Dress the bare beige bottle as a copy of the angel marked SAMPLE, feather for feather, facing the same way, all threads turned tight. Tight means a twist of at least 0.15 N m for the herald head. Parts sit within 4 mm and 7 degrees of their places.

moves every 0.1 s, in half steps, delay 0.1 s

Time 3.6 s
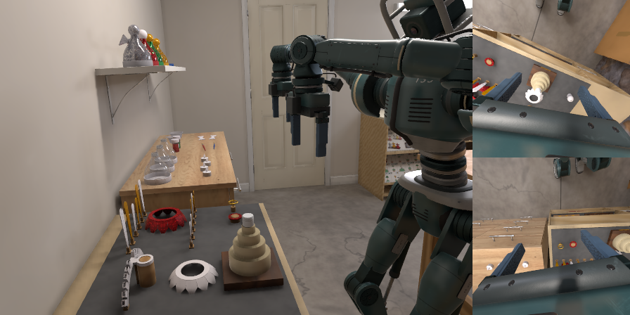C515 R539538543499600500527500404110e584477603 L540541437501600500527500404110e597497390

hold
B501501497
B505505488
B511510475
B516515463
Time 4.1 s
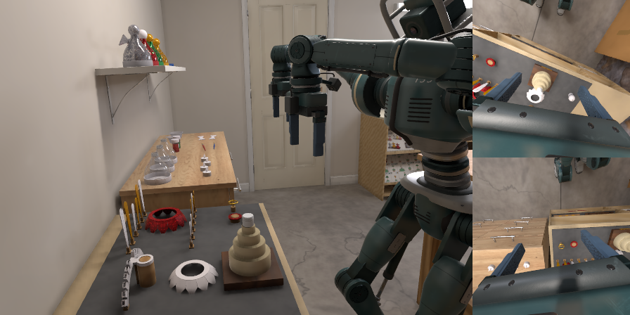C515 R540538544499600500525500403110e585477603 L538541438501600500524500403110e595497389

B521518452
B525522442
B529525434
B531527428
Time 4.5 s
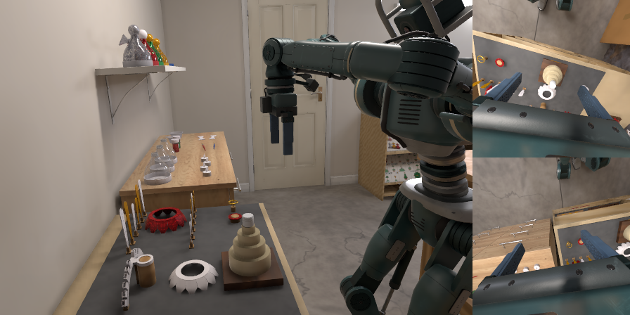C515 R541538550499600500510500400110e594477602 L524541446501600500510499400110e575497389

B533528424
B535529421
B535529421
B533528424
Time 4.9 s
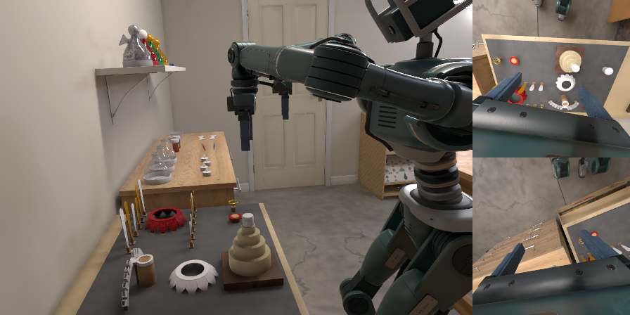C515 R544538558499600500487500401110e608477597 L504541460501600499487500401110e542497393

B531527428
B529524434
B525521442
B521518452
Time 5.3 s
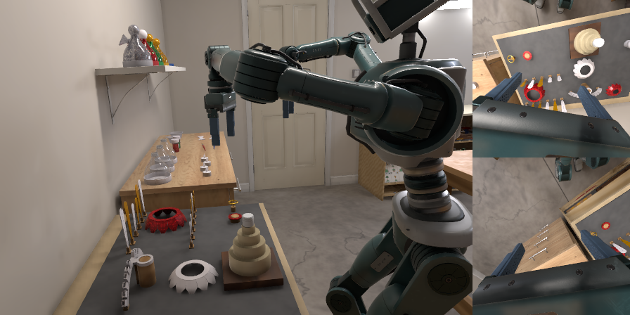C515 R549538565499600501467500406110e619477589 L489541478501600499467500406110e512497405

B516515462
B511510474
B505505487
hold
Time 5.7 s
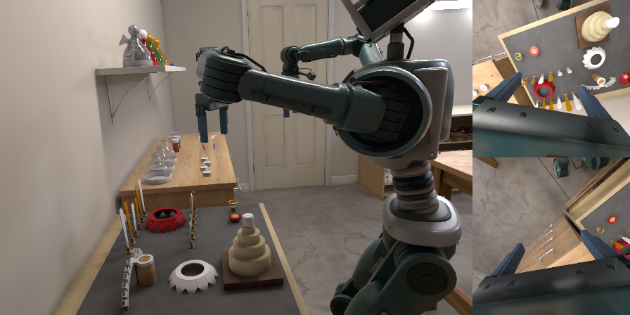C515 R551538568499600501457500410110e625477584 L483541487501600499457500410110e496497414

hold
hold
hold
hold
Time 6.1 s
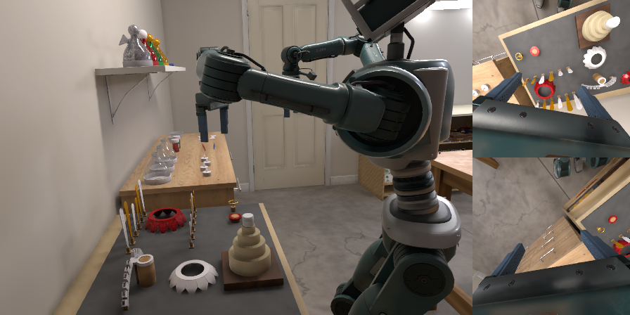C515 R552538568499600501457500410110e625477584 L484541487501600499457500410110e496497414

R500506500 L500506500
R500518500e500518500 L500518500e500518500
R500536500e500536500 L500536500e500536500
R500548500e500546500 L500548500e500546500
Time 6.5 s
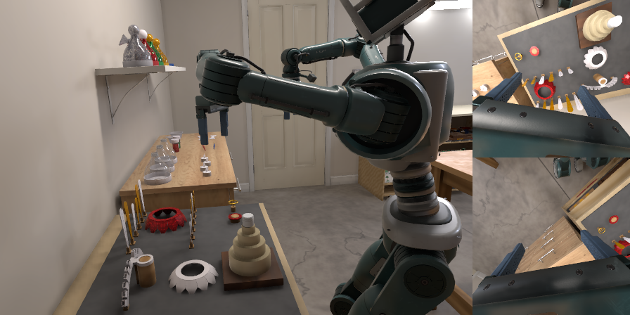C515 R552541568499600501457500410110e625478584 L484544487500600499457500410110e495498414

R500552500e499546501 L500552500e499548499
R500550500e499544501 L500550500e499546499
R500542500e500542500 L500542500e500542500
R500532500e501540499 L500532500e501538501
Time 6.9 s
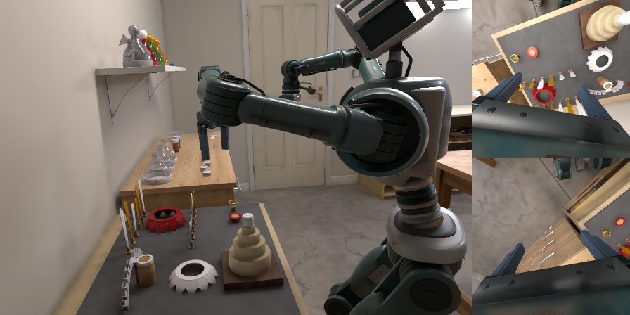C515 R552552568499600501457500410110e625488584 L483555487500600499457500410110e495508414

R500516500e503530497 L500518500e501526501
R500504500
hold
hold
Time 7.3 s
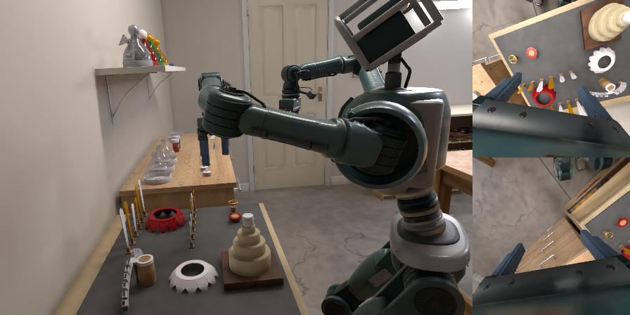C515 R552555568499600501457500410110e625494584 L483558487501600499457500410110e496514414

hold
hold
Re499488493
Re500472482
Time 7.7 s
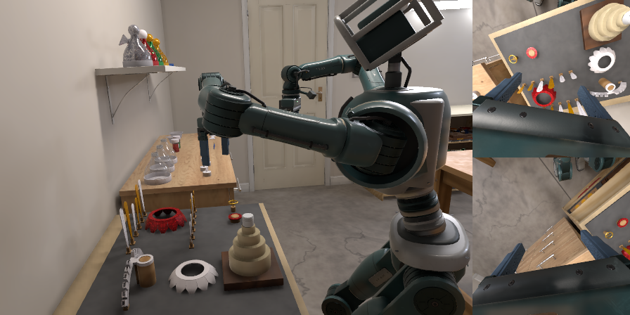C515 R552555568499600501457500410110e625494584 L483558487501600499457500410110e496513414

Re500460473
Re499460469
R508500500e508472476 L497500500500496500492
R542500511e547508498 L487502501503484497500
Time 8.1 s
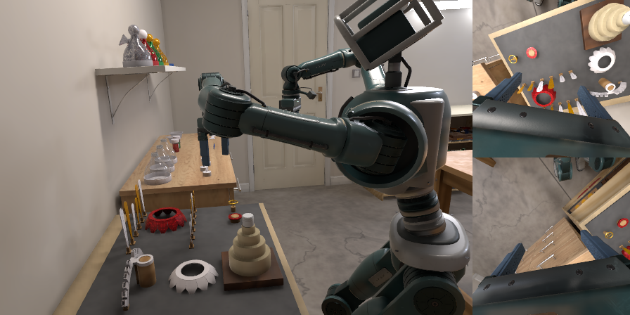C515 R552555568499600501457500409110e625487579 L483558487501600499458500409110e496513414

R578498521 L477502504503470495500
R595500525 L471504504505464493500
R594500523e599562508 L471506504503464495500
R587500522e589562501 L470508503503466495500
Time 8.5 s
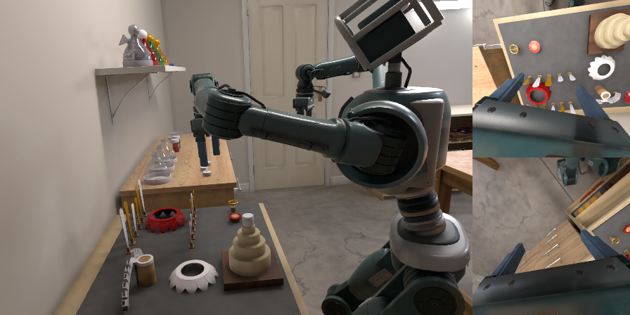C515 R568555572498600500457500410110e640493580 L479558488504600502478503403102e495514414

R581500521e581552489 L473508503504468496500
R582502520e581522462 L474508504506466495500
R587500522e585504442 L473508503506466495500
R569498516e563506454 L470508503503466495500
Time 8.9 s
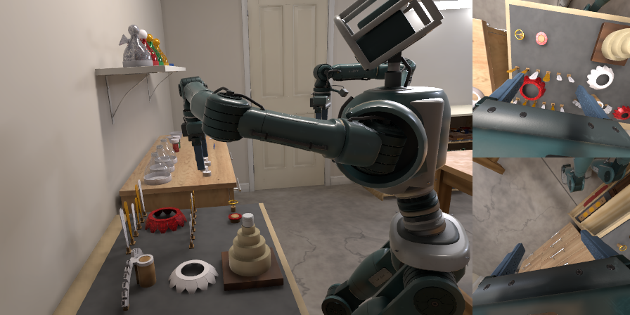C515 R585555576498600500458500409110e659503577 L473560489507600507503507400102e495516415

R534500507e528506480 L471510504503464495500
R508502503e506504497 L470512505505462493500
L469514504506462495500
L471512504504464496500
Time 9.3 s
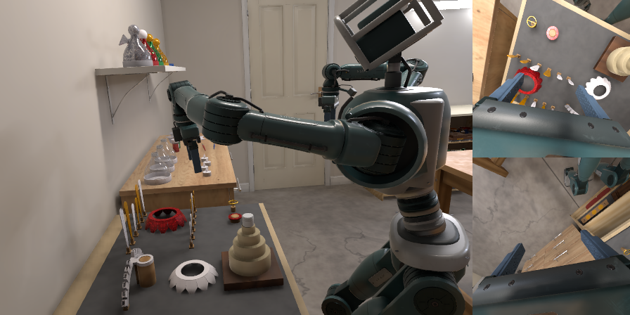C515 R592555578499600500457500409110e667505571 L466562489509599512530508405102e495518416

L471512504503464495500
L471514504505464493500
L471516504506462495500
L473516503506462495500
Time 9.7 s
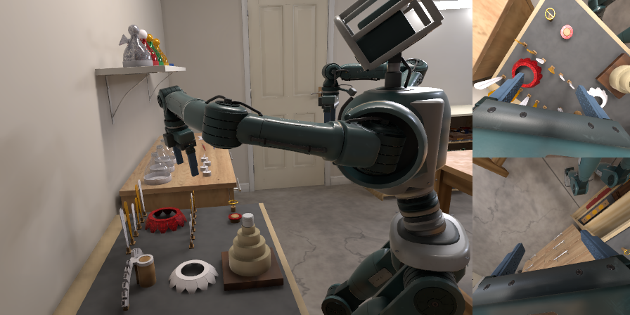C515 R592555578499600501457500410110e667505571 L460565490509598517555509417102e494520417

L473518503503464495500
L473518503503464495500
L473520506505464493500
L473520503506462495500
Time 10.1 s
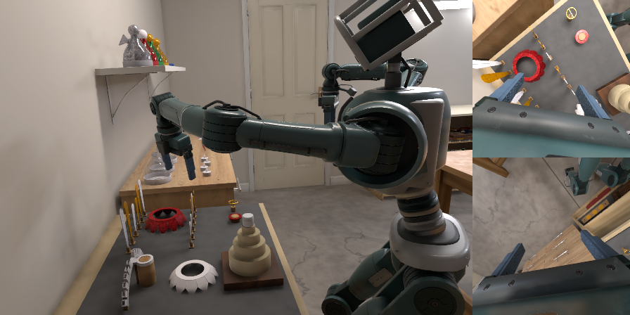C515 R592555578499600501457500410110e667505571 L455569491508597522576509435102e494522417

L476520503506462495500
L476522503503464495500
L476522503503464495500
L477522504506464495500
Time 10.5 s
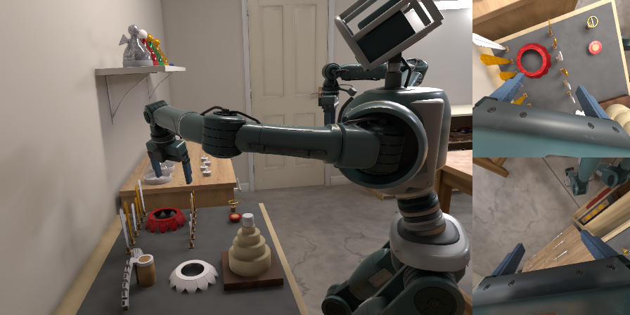C515 R592555578499600501457500410110e667505571 L449574492506596527591507458102e493525418

L477524502506462495500
L477526502505462493500
L480526502503462495500
L481526503504464496500
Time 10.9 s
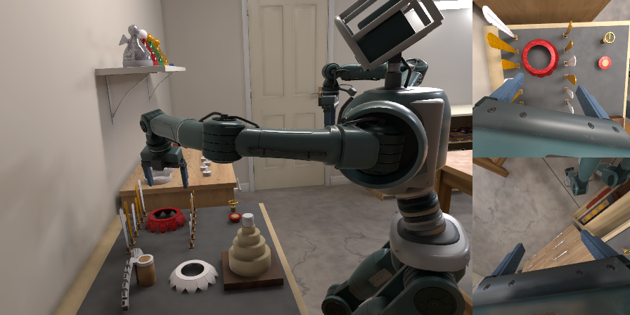C515 R592555578499600501457500410110e667505571 L444579492502595531599503485102e493528418

L483528502506464495500e499506496
L477548502504472496500
L470576503503484497500
L473600503501492499500
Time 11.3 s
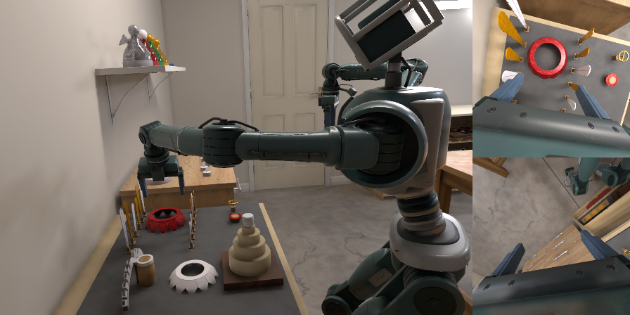C515 R592555578499600501457500410110e667505571 L440587492497594534600500508102e493530418

L480606502
L490578501499500501500
L496534501
hold
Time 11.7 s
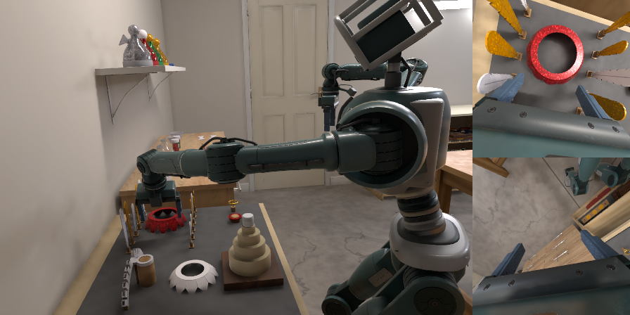C515 R592555578499600501457500410110e667505571 L437606493497594534599500510102e493541424

L501500499
hold
hold
L500514503
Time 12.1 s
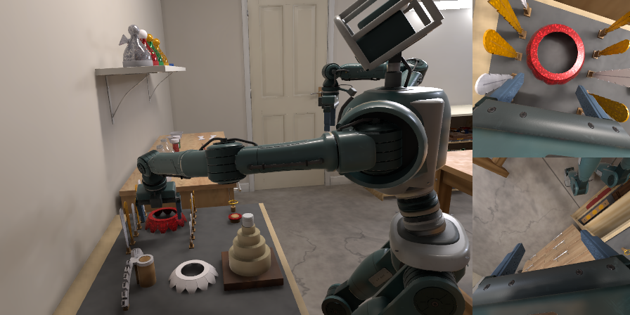C515 R592555578499600501457500410110e667505571 L437606493497594534599500510102e493541424

L500538503500502500500
L501552504
L500548503
L500532503
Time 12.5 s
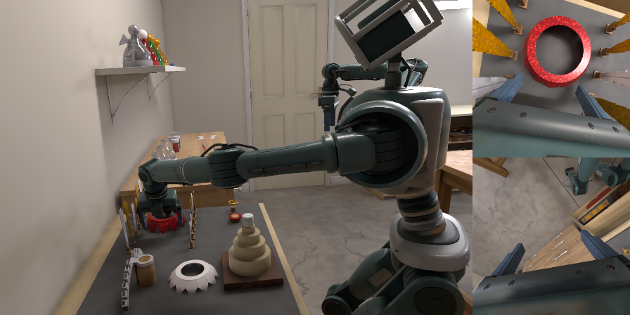C515 R592555578499600501457500410110e667505571 L437614493497594534600500509102e494545427

L500514500
hold
L499500499500500500487
hold
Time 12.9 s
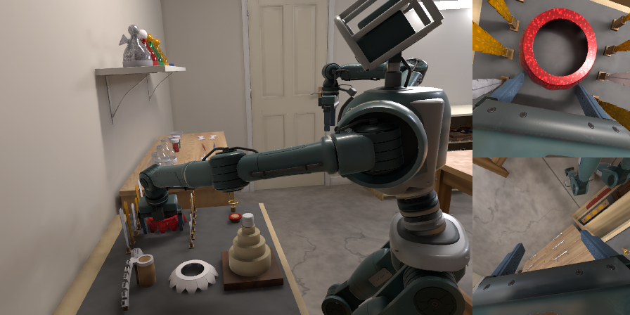C515 R592555578499600501457500410110e667505571 L437617493497594534600500509102e495548428

hold
hold
L501500501500500500487
hold
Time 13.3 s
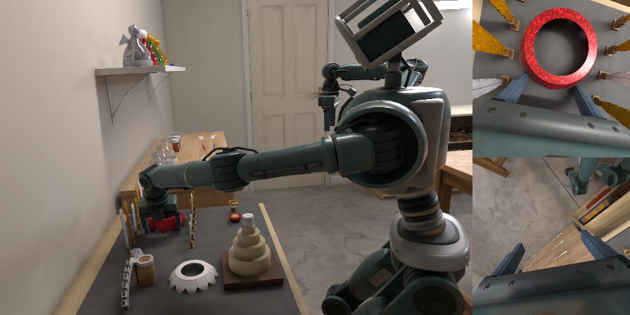C515 R592555578499600501457500410110e667505571 L437617493497594534600500509088e495548428

L500500500
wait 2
L500496500
L500478500
L500456500
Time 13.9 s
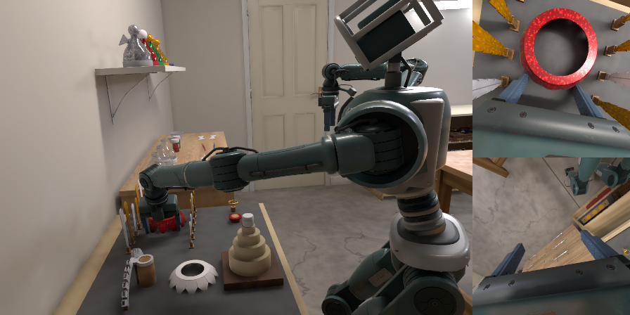C515 R592555578499600501457500410110e667505571 L437617493497594534600500509087e495547428

L500438500
L501426499
L504410496
L508396490
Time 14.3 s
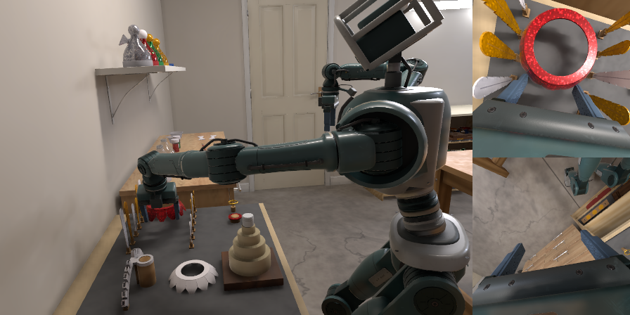C515 R592555578499600501457500410110e667505571 L437605493497594534600500509087e494541425

L515392484
L519392480
L525396474
L530396470e507444454
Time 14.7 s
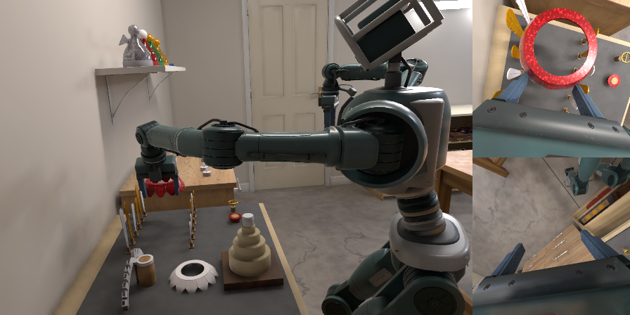C515 R592555578499600501457500410110e667505571 L439582490496594534600500509087e493530417

L533400465e511446450
L537404461e514454447
L543410456e514460447
L548416449e519464440
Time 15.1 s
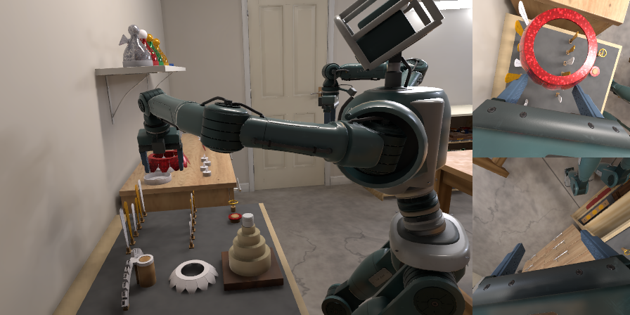C515 R592555578499600501457500410110e667505571 L446561483496594534600500510087e495518406

L554426443
L559434437
L566448430
L571464426
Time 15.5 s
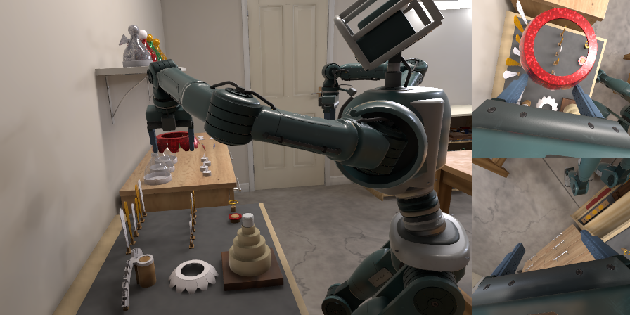C515 R592555578499600501457500410110e667505571 L457544471496594534600500510087e499512392

L574488423
L574506420500502497500
L574526420
L569540424e554534417
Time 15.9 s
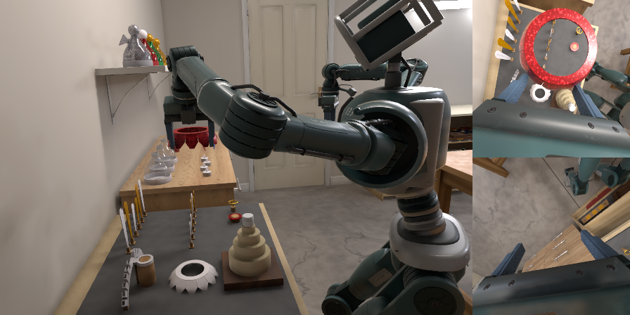C515 R592555578499600501457500410110e667505571 L473540455496594534600500509087e507515374

L568552429
L565560431
L560570435
L557574438
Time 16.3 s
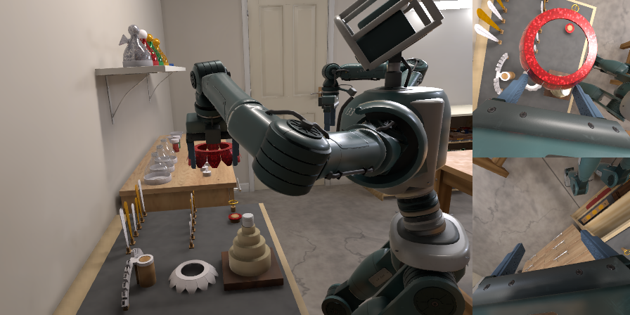C515 R592555578499600501457500410110e667505571 L487550440497594534600500509087e520523357

L556576442
L554578443
L553578445
L548578449
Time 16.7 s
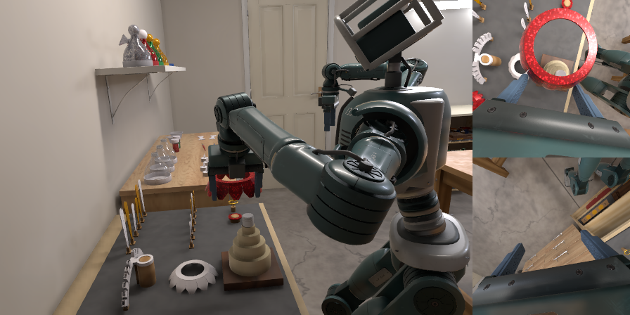C515 R592555578499600501457500410110e667505571 L499566427497594534600500509087e536534345

L530570468e562530482
L511562488
L500550500
L500542500
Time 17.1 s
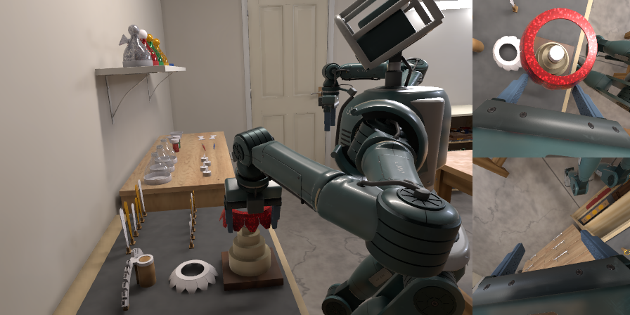C515 R592555578499600501457500410110e667504571 L506581420498594534600499509087e550541340

L500524500
hold
hold
hold
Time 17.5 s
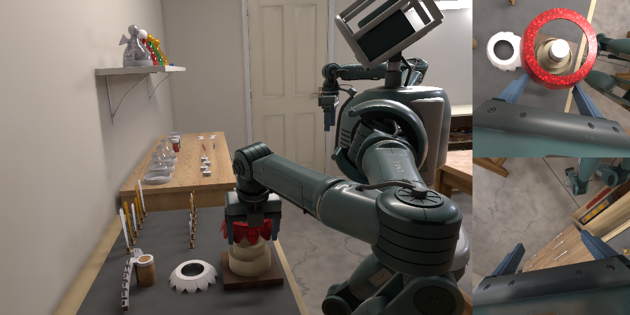C515 R592555578499600501457500410110e667504571 L506587420498594534600499509087e550540340

L499518499499498501500
L499538499497498503500
L500548500
L500550500
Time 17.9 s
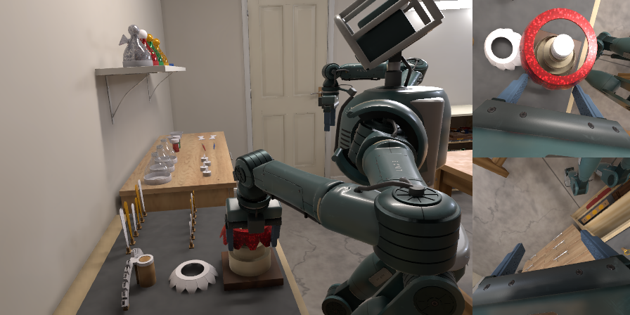C515 R592555578499600501457500410110e667504571 L506592420497594533600500510087e551540340

L499550499
L500548500
L500542500
L500536500500498500500
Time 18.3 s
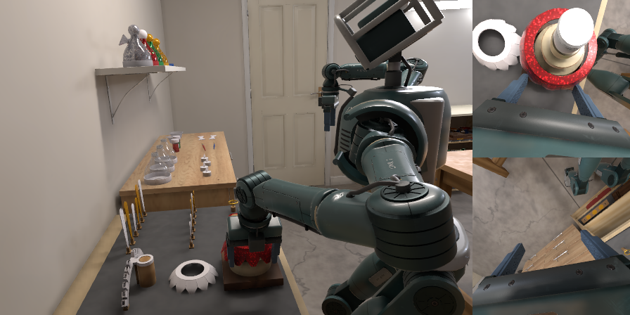C515 R592555578499600501457500410110e667504571 L506603420497594533600500509087e549539340

L500526500
L500520500
L500518500e499508501
L500516500500500500510e496504501
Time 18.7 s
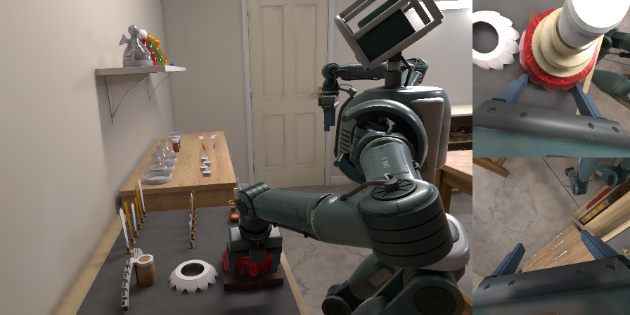C515 R592555578499600501457500410110e667504571 L506608420496594533599500510087e548538340

Le499504501
L500502500500500500513
hold
hold
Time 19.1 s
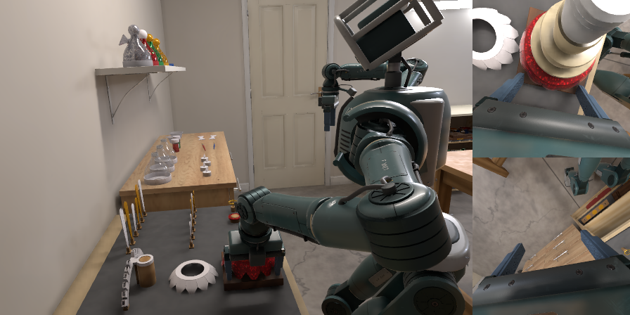C515 R592555578499600501457500410110e667505571 L506610420496594533599500510101e547539340

hold
L500486500
L500468500
L501454499500500500503
L497448500499502499500
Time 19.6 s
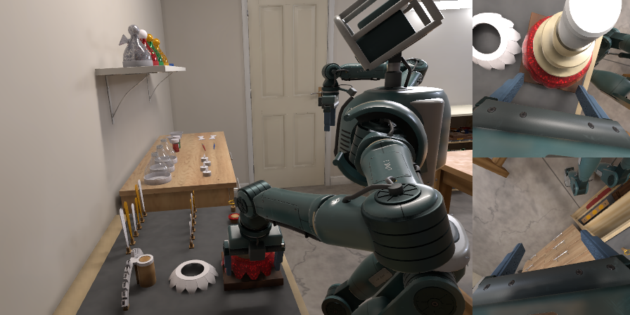C515 R592555578499600501457500410110e667505571 L506605420496594533599500510101e549539340

L473442500494508500500
L448444501489514499500
L426458502486516499500
L415476504484516501500
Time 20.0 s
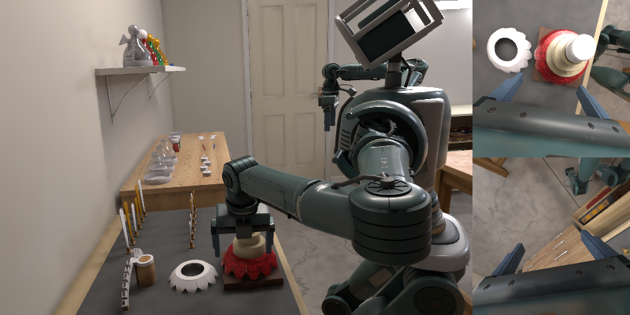C515 R592555578499600501457500410110e667505571 L498594420499596528600500503104e544538342

L409498504486516502500
L411516502486516502500
L415534501487516501500
L421548501487516501500
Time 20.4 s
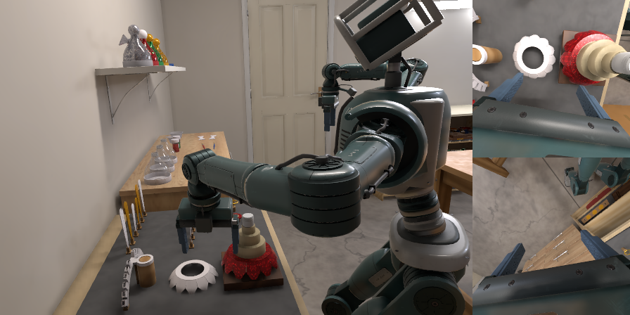C515 R592555578499600501457500410110e667505571 L480594420501598518600501491104e527533350

L436558501486516502500e447494545
L453558499489514502500e458496540
L475538499493508501500
hold
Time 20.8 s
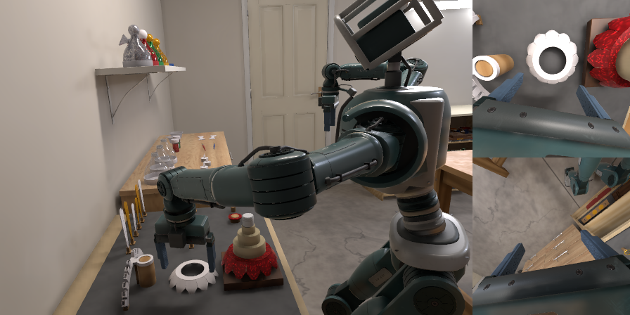C515 R592555578499600501457500410110e667504571 L467605420503600509598499481104e515532360

L501502499
hold
hold
hold
L499518501
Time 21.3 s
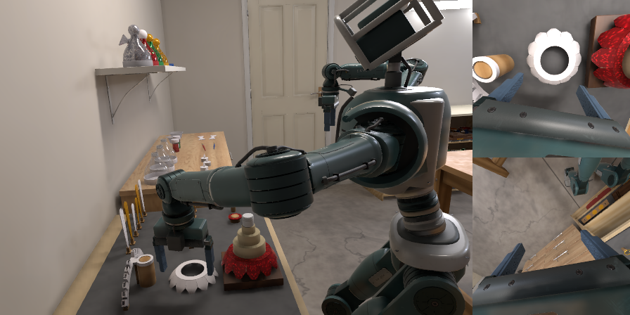C515 R592555578499600501457500410110e667505571 L467606420502600509598499480104e514532361

L499534501
L499540501
L500536500
L500532500
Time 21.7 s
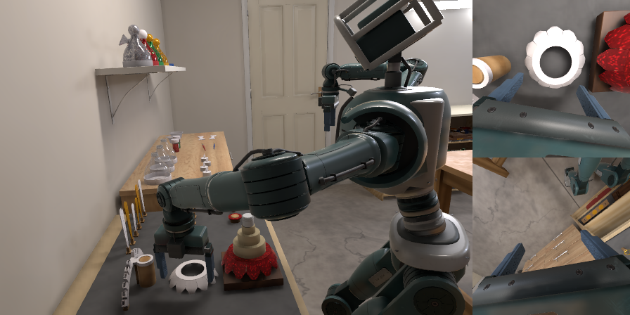C515 R592555578499600501457500410110e667505571 L467612421503600508598499480104e513533362

L500528500
L500516500
L500506500
hold
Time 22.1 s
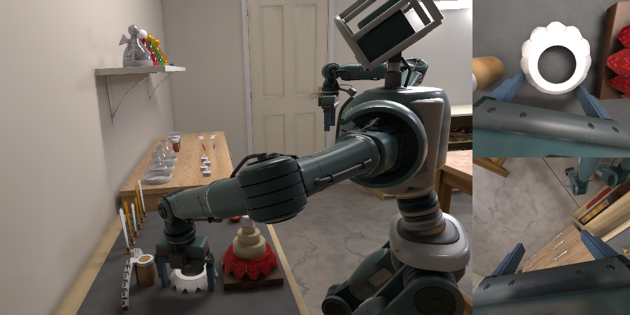C515 R592555578499600501457500410110e667505571 L467617420503600508598499480104e512535363

L500502500501500501487
hold
hold
L496502501499500501500
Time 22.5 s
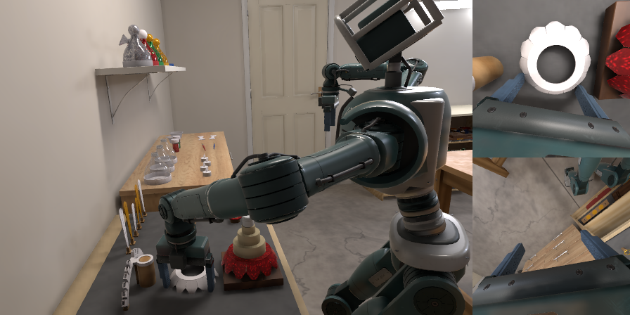C515 R592555578499600501457500410110e667505571 L467617420502600509598499480094e512535363

L497502500499500501490
L497502500500500500490
L500502500501500501490
L500502500
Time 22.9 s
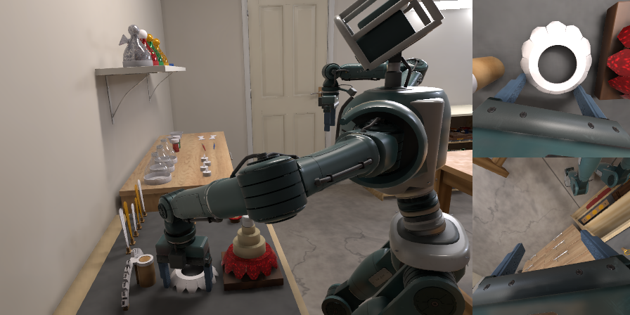C515 R592555578499600501457500410110e667505571 L467617421502600508598499480093e512535363

hold
hold
hold
L500472500
